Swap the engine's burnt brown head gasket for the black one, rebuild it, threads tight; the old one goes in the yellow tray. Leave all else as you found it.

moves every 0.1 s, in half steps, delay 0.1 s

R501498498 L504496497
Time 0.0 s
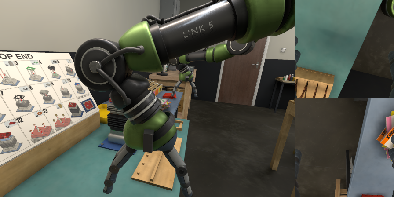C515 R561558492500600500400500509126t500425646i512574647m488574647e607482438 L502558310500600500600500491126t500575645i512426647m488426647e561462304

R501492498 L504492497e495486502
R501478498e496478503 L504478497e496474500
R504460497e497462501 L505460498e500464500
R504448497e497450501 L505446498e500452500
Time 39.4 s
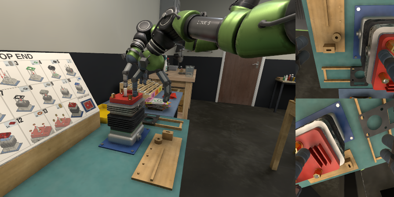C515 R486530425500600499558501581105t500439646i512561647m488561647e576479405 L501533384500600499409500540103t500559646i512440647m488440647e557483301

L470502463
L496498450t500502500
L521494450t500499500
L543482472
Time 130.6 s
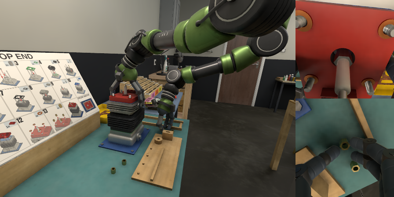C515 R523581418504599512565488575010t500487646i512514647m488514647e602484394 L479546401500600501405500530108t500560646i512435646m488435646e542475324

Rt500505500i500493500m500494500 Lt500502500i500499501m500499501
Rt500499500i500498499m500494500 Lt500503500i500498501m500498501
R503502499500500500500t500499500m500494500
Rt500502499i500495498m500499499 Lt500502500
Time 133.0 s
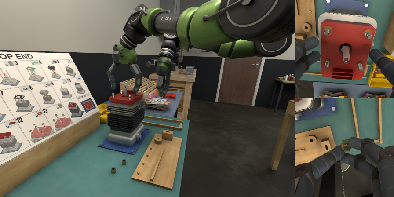C515 R513533413499599513536488592000t500492645i512513648m488501643e602484394 L479527391500600500404500529066t500542646i512459647m488460647e545479315

R393456441498458499500 L495500419497496496500t500488500i500512500m500512500
R400474444498462499500 L493502418497496496500t500488500i500512500m500512500
R418486454498472499500 L494504416497494496500t500488500i500512500m500512500
R436490462 L496506417t500487500i500512500m500512500
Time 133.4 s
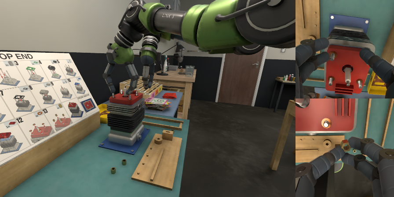C515 R496527404497599512516488598000t500492645i512513648m488501643e585482397 L477528378502600499404502527037t500527646i512473647m488474647e548481308

R461494476499494502500 L497508418497494498500t500495500i500505500m500504500
L496514420t500495498i500504499m500504499
L498524426497496498500t500496500i500504500m500504500
L498536430497496496500t500497499i500502499m500502499
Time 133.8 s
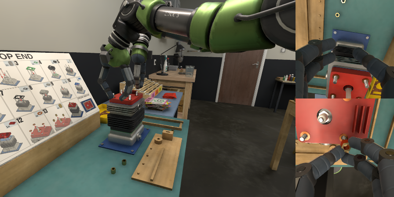C515 R491527402497599512513489598000t500492645i512513648m488501643e580481398 L476529366503600498403503524023t500520645i512479646m488480646e551482302

L497548439497494496500t500494498i500505498m500505498
L497560448t500499500i500501500m500501500
Rt500509496i500483493 L496568461498494499500t500496499i500503500m500503500
L499574469497494498500t500493498i500506499m500506499
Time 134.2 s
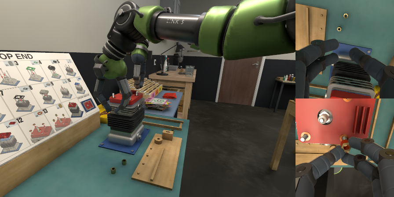C515 R491527402496599512513489598000t500492645i512513648m488501643e580481398 L475539356505600496402506521015t500515644i512483646m488484646e555483297

L501576478t500501501i500499501m500499501
L500576484497496496500t500498500i500502500m500502500
L501574487499496497500t500506502i500498501m500497501
L500572488499494497500
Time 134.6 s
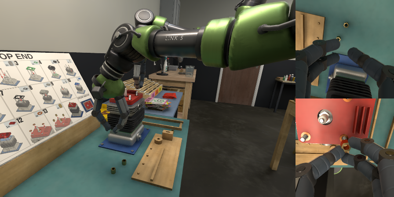C515 R491527402496599512513489598000t500492645i512513648m488501643e580481398 L475552353507600495402508518011t500513644i512485646m488486646e555483298

L501568489498494499500
L500564491498496499500
L501558494498496499500
L500554496499496497500
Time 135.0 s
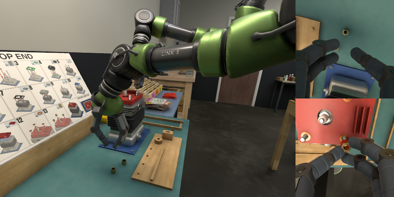C515 R491527402496599512513489598000t500492645i512513648m488501643e580481398 L475562351508599494402509516016t500517645i512484646m488484646e553483299

L502548497499496497500
L502544497499496497500
L501538498
L501534498
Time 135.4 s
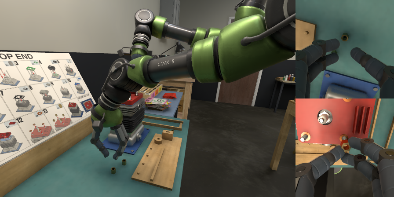C515 R491527402496599512513489598000t500492645i512513648m488501643e580481398 L475571351510599494402511513016t500517645i512484646m488484646e550482301

L501528498
L501522498
L501514498
hold
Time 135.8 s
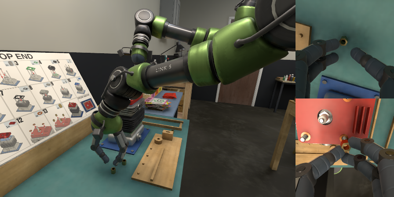C515 R491527402496599512513489598000t500492645i512513648m488501643e580481398 L475575351511599494402511513016t500517645i512484646m488484646e548482303

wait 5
R502500501 L502500501
hold
hold
Ri500482492
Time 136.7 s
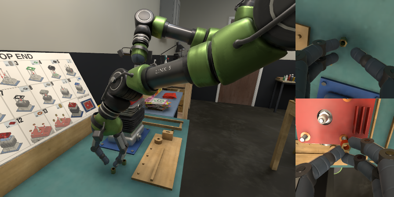C515 R491527402496599512513489598000t500492645i512513648m488501643e580481398 L475576351510599494402511513016t500517645i512484646m488484646e548482303

hold
hold
R504506497
R505514498 L503500499500498500500
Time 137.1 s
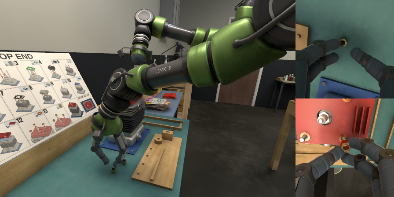C515 R491527402496599512513489598000t500491645i512513648m488501643e580481398 L475576351510599494402511513016t500517645i512484646m488484646e548482303

R505518498 L505510498499484502500
R504516500 L508520498499470502500
R503514499 L508526498500472500500
R503512499 L505524498
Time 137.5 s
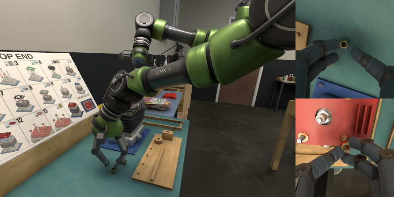C515 R492530402496599512513489599000t500491645i512513648m488501643e581481398 L475578350511599494401511503016t500517645i512484646m488484646e547482304

R503512499 L503520499
R503512499 L503514499t500497500i500503500m500503500
R503510499 L503508499t500496500i500504500m500504500
R501508498500504500500 Lt500496500i500504500m500504500
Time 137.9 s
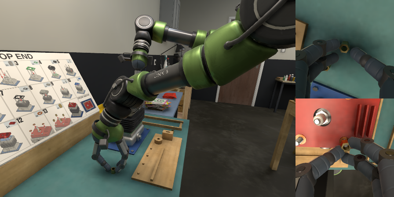C515 R492532402496599512513489598000t500491645i512513648m488501643e581481398 L476581351511599495401511499012t500515645i512486646m488486646e545481305

R499504497500522500500 Lt500496500i500504500m500504500
R500502496500542500500 Lt500496500i500505500m500504500
R498502495500562500500 Lt500501500i500499500m500504500
R498502495500576500500 L501496498i500499500m500504500
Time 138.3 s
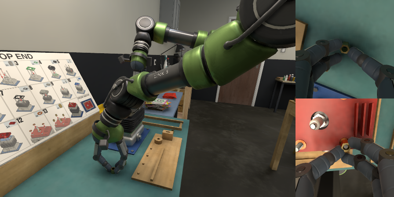C515 R491533402499599512531489594000t500491645i512513648m488501643e583481397 L476581351511599495401511499007t500513646i512488647m488491646e545481306

R496502495500584500500 L500486500m500505500
R496502495500582500500t500506498i500487495 L500470500t500499500i500502499m500499500
R497502496500560500500t500502500i500495499m500499500 L502442501t500494498i500505498m500502499
R499500497t500499500i500501500m500501500 L502412501500498500500t500489496i500509497m500505497
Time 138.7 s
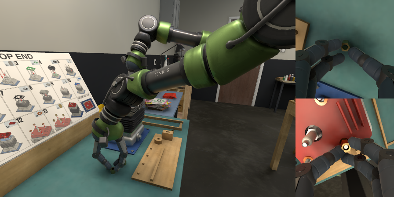C515 R491533401505599512568488572000t500491645i512513648m488501643e585482396 L476577351511599495401511499005t500512645i512489646m488493646e547482304

Rt500498500i500502500m500502500 L502376505500492500500t500496500i500504500m500503500
R503498499t500497499i500502499m500504500 L499348511500484500500t500499502i500502501
R503492499t500496500i500503499m500505500 L498330520500478500500t500500502i500502501
R503486499t500494500i500503499m500509502 L497324530498476499500i500501501m500499501
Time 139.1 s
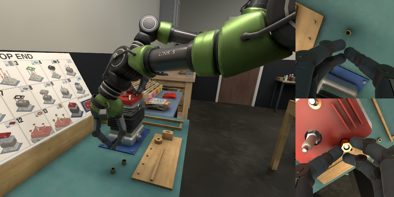C515 R490533401505599511572488568006t500488645i512517648m488505643e586482396 L475555352511599496401511492000t500508645i512493646m488496646e551483300

R501474498i500501499m500509502 L490336559498474499500t500496498i500503499m500504499
R506466501i500499499m500508502 L483358591498472499500t500491496i500507497m500508497
R534470510t500499501i500498500 L476400624501472498500t500488494i500509496m500511495
R571482521m500503501 L473438643501472498500t500492497i500506498m500507497
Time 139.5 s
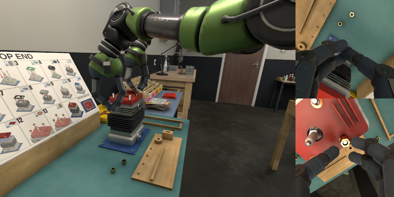C515 R492528401505599512572488568015t500483645i512517647m488514646e587482396 L473531365511599498403511477000t500504644i512496645m488498646e544480309

R615496532500494500500i500499500m500502501 L474466641500474500500t500499500i500500501m500501499
R643508539500490500500 L477478627500476500500t500500501i500499500
R659528543500486500500 L484486603500482500500t500499500i500500499m500501500
R656552541500484500500 L487490577i500501499
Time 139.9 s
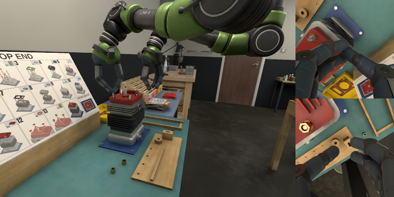C515 R512529407504599512569489571015t500483646i512516647m488515646e606484393 L469527387512599499407511464000t500505645i512495646m488496646e533472327

R627594532500482500500 L493494546
R590628523500482500500 L495498522
R557652513503482499500
R536656506503484499500
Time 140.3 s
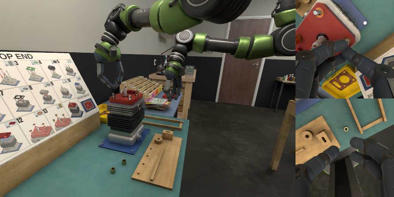C515 R530548412503599512561489578015t500483646i512516647m488515646e619482388 L468527393512599499408511462000t500505645i512495646m488496647e530468332

R523644504503484499500 Lm500502499
R515626502500484500500
R511600501
R507576499
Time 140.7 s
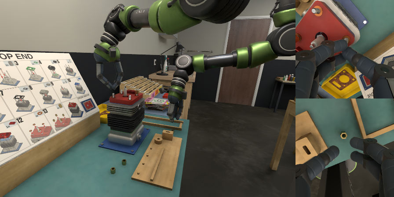C515 R532570413502599512554488583015t500483646i512516647m488515646e615483388 L467527393512599499408511462000t500505645i512495646m488496647e530468332

R505548498
L502498497
hold
hold
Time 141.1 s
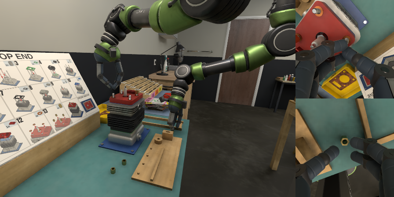C515 R533576413502599512554489583015t500483646i512516647m488515646e614483389 L467527393512599499408511462000t500505645i512495646m488496647e530468332

hold
L509500464i500501500
L514502425500502500500t500502499i500498500m500499499
L522508382500508500500t500508501i500493501m500492500
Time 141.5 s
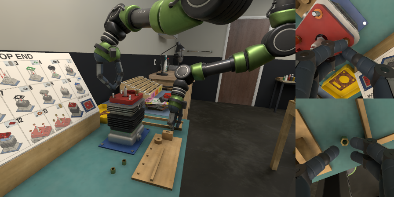C515 R533576413502599512554489583015t500483646i512516647m488515646e614483389 L468527389512599499408511462000t500505645i512495646m488496646e532471328

L529512354500516500500t500511501i500490501m500488500
L532530339500522500500t500510501i500491501
L533554342500526500500
L525594372499526502500
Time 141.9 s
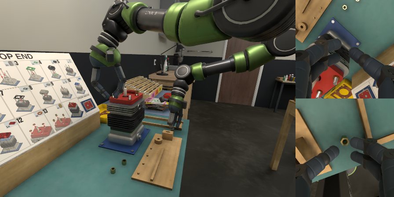C515 R533576413502599512554489583015t500483646i512516647m488515646e614483389 L472531364512599498405511472014t500516646i512485647m488485646e544480309

L519630408499526502500
L512652442500526500500
L509656464500528500500
L507642479500526500500
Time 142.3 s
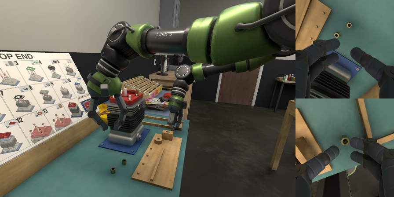C515 R533576413502599512554489583015t500483646i512516647m488515646e613483389 L474554352512599496401511487016t500517646i512484647m488484646e550482301

L508626486499524502500
R501498498 L505600491501518503500
L505576496502510501500
L501546498
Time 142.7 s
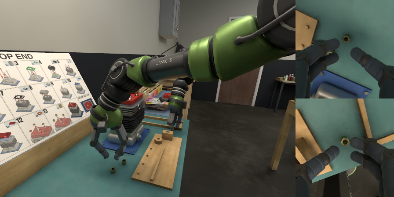C515 R533576413502599512554489583015t500483646i512516647m488515646e613483389 L475573350511599495401511498016t500517646i512484647m488484646e548482303

hold
L501508498
hold
hold
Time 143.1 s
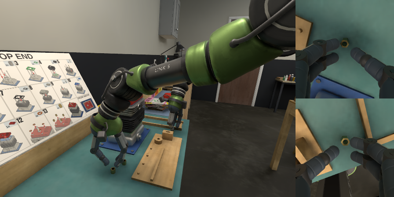C515 R533576413502599512554489583015t500483646i512516647m488515646e613483389 L475576350511599495401511499016t500517646i512484647m488484646e547482304

L503498499
L502504501500494500500
L502516501500484500500
L502524501500480500500
L503526499
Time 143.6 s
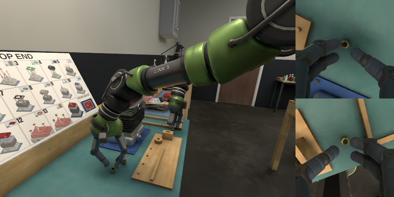C515 R533576413502599512554489583015t500483646i512516647m488515646e613483389 L475578350512599496401511492016t500517646i512484647m488484646e545481305

L503522499
L503516499
L500510500t500495500i500506500m500505500
L501506498
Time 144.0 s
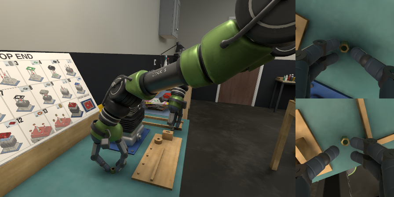C515 R533576413502599512554489583015t500483646i512516647m488515646e613483389 L475581351512599496401511489014t500516646i512485647m488485646e544481307

Lt500495500i500506500
Lt500499500i500502499m500505500
Lm500505500
Lm500505500
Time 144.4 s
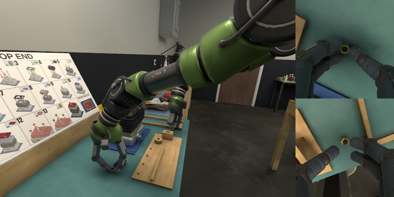C515 R533576413502599512554489583015t500483646i512516647m488515646e613483389 L475581351512599496401511489007t500513646i512488647m488491647e544481307

Lt500499499m500502500
Lt500494498i500505498m500502499
Lt500489496i500509497m500505497
Lt500487494i500512495m500507496
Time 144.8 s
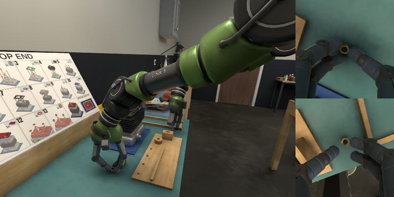C515 R533576413502599512554489583015t500483646i512516647m488515646e613483389 L475582350512599496401511489003t500511645i512488647m488495645e544481307

Lt500489495
Li500514495
Li500515494
L502496501
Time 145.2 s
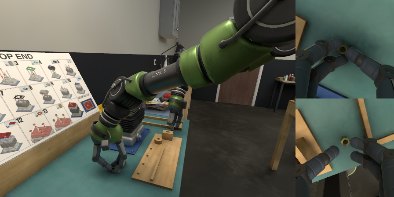C515 R533576413502599512554489583015t500483646i512516647m488515646e613483389 L475582350512599496401511489000t500509644i512487647m488499643e544481307

L502490501
L503478499
L501456498
L500428500
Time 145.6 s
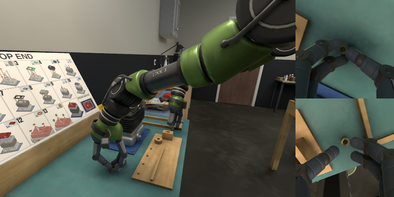C515 R533576413502599512554489583015t500483646i512516647m488515646e613483389 L475579350512599496401511489000t500509644i512487647m488499643e545481305

L500394504500496500500
L501362507500490500500t500492497
L499338513500486500500
L500324521500482500500
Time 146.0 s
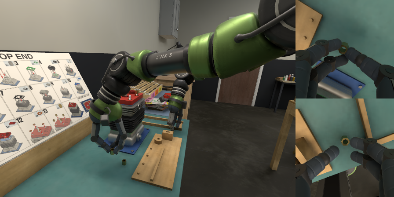C515 R533576413502599512554489583015t500483646i512516647m488515646e613483389 L475559352511599497402511485000t500510644i512487647m488499643e550482301

L494328543498482499500
L488346576498480499500
L480380610498480499500
L474420637500480500500
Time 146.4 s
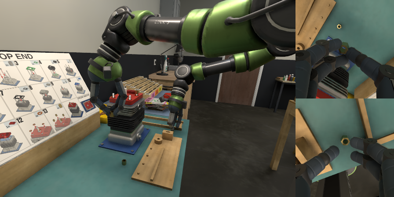C515 R533576413502599512554488583015t500483646i512516647m488515646e613483389 L473533362511599498404510475000t500510644i512488647m488499643e545481308

L475454644501480498500
L475474635501480498500
L480484615500484500500
L484490590500490500500
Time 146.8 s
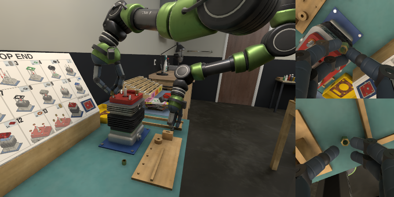C515 R533576413502599512554489583015t500483646i512516647m488515646e614483389 L469527385512599499407511464000t500510644i512488647m488499643e534473325

L491492561
hold
L498496512
L501498503502500501500
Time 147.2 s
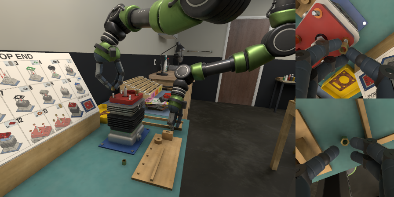C515 R533576413502599512554489583015t500483646i512516647m488515646e614483389 L467527393512599499408511462000t500510644i512488647m488499643e530468332

hold
hold
L501508498
R501502498500502500500 L501518498t500492497i500516493
R503510499500514500500 L501520498
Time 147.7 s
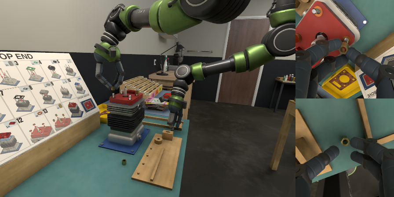C515 R533576413502599512554489583015t500483646i512516647m488515646e614483389 L467527393512599499408511462000t500510644i512488647m488499643e530468332

R503520499500526500500 L499516497
R503526499502524501500 L499512497
R503526499 L502512497
R500520500 L502512497
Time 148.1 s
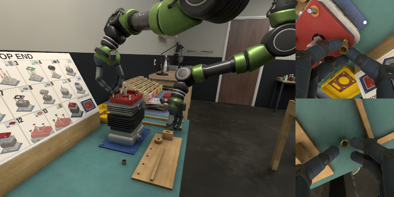C515 R533579413503599512563488577015t500483646i512516647m488515646e613483389 L467530393512599499408511462000t500510645i512488647m488499643e530468332

R500514500t500505500i500496500m500496500 L501512498
Rt500506500i500495500m500495500 L501510498
Rt500506500i500495500m500495500 L501508498500504500500
Ri500498500m500495500 L503504499500522500500
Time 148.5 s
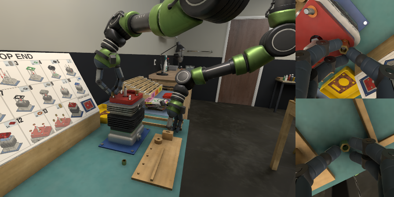C515 R533581413503599512564488576008t500487646i512513647m488512647e613483390 L467532393512599499408511463000t500510645i512488647m488499643e530468332

Rt500500499i500500499m500495500 L502502501500542500500
Rm500495500 L503502502500562500500
R501496498t500503499i500497499m500499500 L503502502502576501500
R501486498t500507498i500494498m500498498 L506502501502582501500
